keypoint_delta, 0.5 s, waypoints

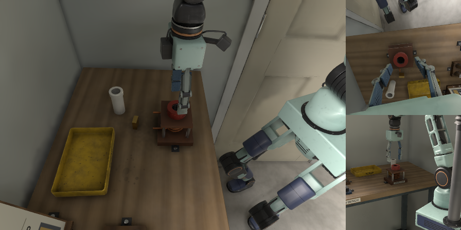R 41 395 407, 0 100 0, 19 0 -98, 76. Camera 561, 5 76 65, 100 -6 0

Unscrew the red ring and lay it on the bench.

R499549511516499503482500500
